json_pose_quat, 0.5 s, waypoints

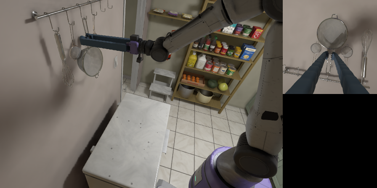R 968 -71 773, 99 10 -13, -10 99 0, 22. Camera 377 520 1112, 28 -70 -66, -88 -46 12
{"arm": {"position": [0.968, -0.071, 0.773], "rotation": [0.658, -0.040, 0.751, 0.032], "gripper": 0.022}}

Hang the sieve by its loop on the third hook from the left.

{"arm": {"position": [0.967, -0.070, 0.773], "rotation": [0.657, -0.039, 0.752, 0.031], "gripper": 0.046}}
